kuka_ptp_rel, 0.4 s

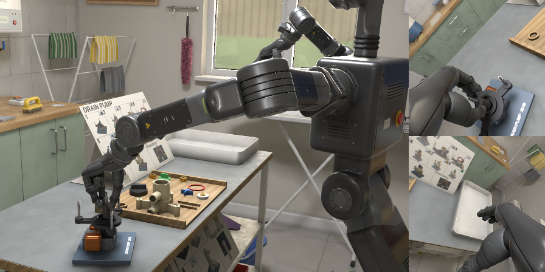R joints 96 51 -59 125 -102 105 -113, 392 -190 370, 0 0 -100, 100 0 0, 96, tips 15 -12 123, 21 106 124, 4 106 125, -13 107 122, -28 104 102. L joints 50 103 -72 97 97 -31 -2, 353 592 123, 0 0 -100, -100 -9 0, 12, tips 15 -32 124, 23 -59 125, 6 -60 126, -10 -43 56, -22 -41 51. Torso joints 369. Base. Camera -451 1282 539, 59 -77 -23, -79 -61 4

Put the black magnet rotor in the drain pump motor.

L: PTP_REL {A1 -0.52, A2 -0.55, A3 -0.93, A4 -0.39, A5 -0.20, A6 1.44, A7 -0.03}
L: GRIP(0.0)
